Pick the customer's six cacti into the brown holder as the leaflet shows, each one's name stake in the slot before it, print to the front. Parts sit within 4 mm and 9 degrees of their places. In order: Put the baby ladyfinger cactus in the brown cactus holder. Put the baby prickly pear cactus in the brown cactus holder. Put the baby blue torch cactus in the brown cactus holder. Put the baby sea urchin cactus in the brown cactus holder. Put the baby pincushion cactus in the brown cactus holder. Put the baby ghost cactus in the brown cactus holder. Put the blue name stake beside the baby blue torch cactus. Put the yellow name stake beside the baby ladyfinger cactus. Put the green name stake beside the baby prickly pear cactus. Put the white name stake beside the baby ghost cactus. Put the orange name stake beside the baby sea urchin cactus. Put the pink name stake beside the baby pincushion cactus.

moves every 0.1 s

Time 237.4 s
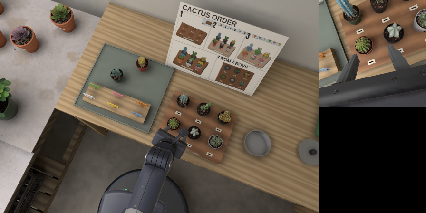C574 R516731289528584547586500450062e474646189

R450501509499496501500
R450505511498495502500
R450507513498495502500
R451508517499495501500
R453509519499495501500
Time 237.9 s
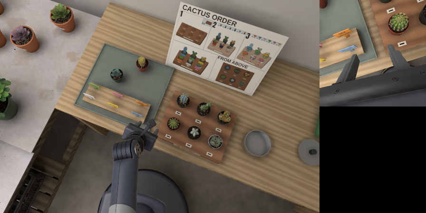C574 R489733296523585546590499456062e479646192

R460510523499496502500
R468510526499497502500
R483508523
R495505517500498500500
R501502509
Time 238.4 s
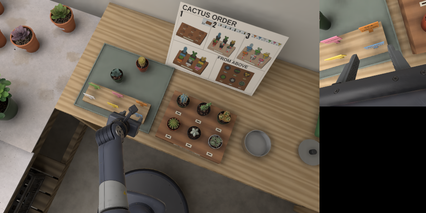C574 R476737307520586546592500461062e478646207

hold
hold
hold
R503504503
R506509506500499501500
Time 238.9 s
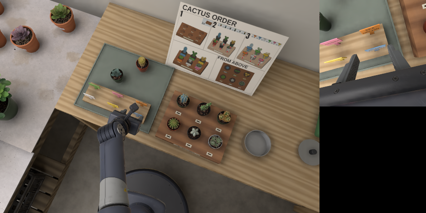C574 R477739309520586546592500461062e478646209

R509517509
R509523510500499500500
R506522507
R502516503
R501507501
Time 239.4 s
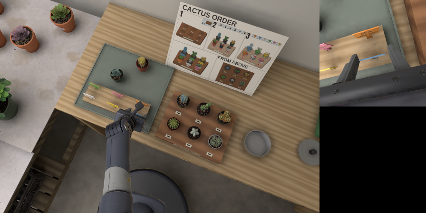C574 R480749313519587546593500463062e477647217

hold
hold
R500500499500500500493
hold
R501499499500500500493
hold
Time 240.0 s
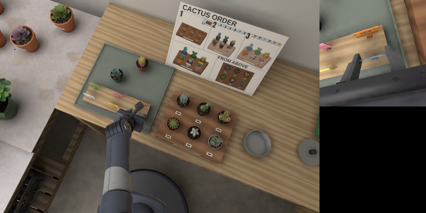C574 R480749313519587546593500463050e477647218

R500500500500500501493
R500500500
R501500500500500500500
R501499499
hold
hold
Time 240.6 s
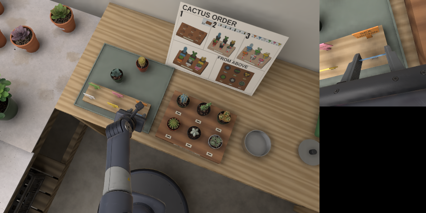C574 R480749313518587546593500463049e477647218

hold
R500493500
R501484500
R503475500
R509469500
R524470501501501500500
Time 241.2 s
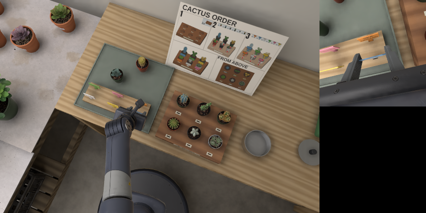C574 R481741313518587546593500463049e478646212

R540474502
R550479503501501499500
R553485503501501499500
R553491503501502499500
R553496504501502499500
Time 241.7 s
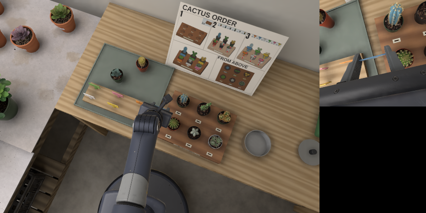C574 R507729314519586548592501461049e480646209

R548509503501501499500
R539520503501501499500
R523522501
R508518500
R501510499
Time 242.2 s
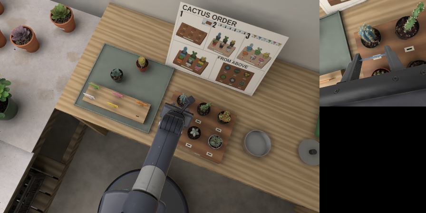C574 R524737315520585548591501460049e485647217

hold
hold
hold
R500500500
R500502500501501500500
R500504501501501499500
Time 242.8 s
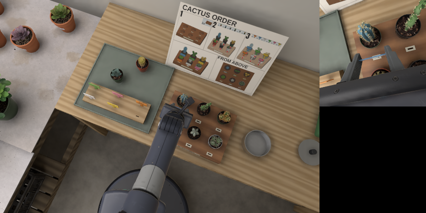C574 R523739315521585549591501459049e485647217

R500505500501500499500
R500504500
R500504499
R500505500
R500506500
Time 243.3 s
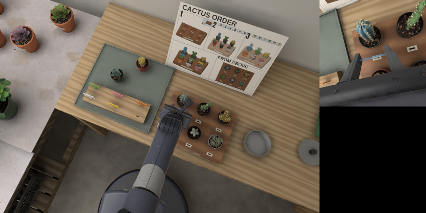C574 R523741316522584549591501459049e485647219

R500505499
R500505499
R501505500
R501505500
R500505499
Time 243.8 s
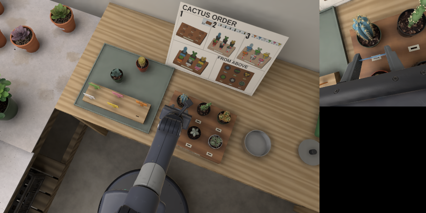C574 R523744315522584549591501459049e486648220

R500505499
R500505500
R500505500
R500505500
R500505499
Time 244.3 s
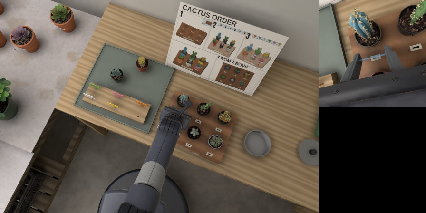C574 R523747315522584549591500459049e487648222

R500504499
R500503500
R500502500
hold
hold
hold
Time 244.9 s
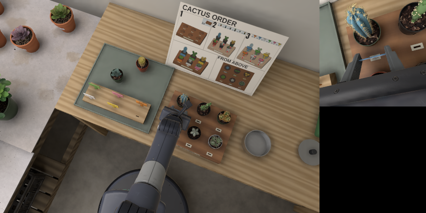C574 R523749315522584549591500459049e487648223

R500500500500500500513
hold
hold
hold
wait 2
R498494494
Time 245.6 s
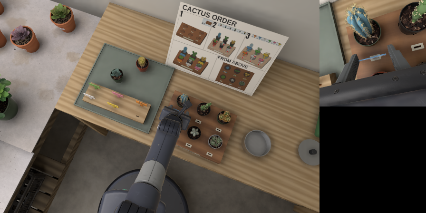C574 R523749315522584549591500459062e487649223

R495486489
R487476481
R478470475
R468468474
R461471478
